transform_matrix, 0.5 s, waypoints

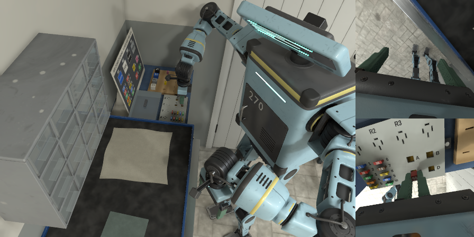R 210 -442 53, 0 0 -100, -51 -86 0, 13. L 415 208 251, 0 0 -100, 0 -100 0, 110. Base. Camera 727 544 1098, -31 -61 -73, -91 41 5
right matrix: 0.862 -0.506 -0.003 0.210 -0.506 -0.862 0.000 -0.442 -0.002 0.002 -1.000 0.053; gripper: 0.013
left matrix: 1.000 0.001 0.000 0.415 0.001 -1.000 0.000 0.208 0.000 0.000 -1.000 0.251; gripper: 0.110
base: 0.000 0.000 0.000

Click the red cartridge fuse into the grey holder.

right matrix: 0.863 -0.506 -0.004 0.209 -0.506 -0.863 0.002 -0.439 -0.004 0.001 -1.000 0.050; gripper: 0.000
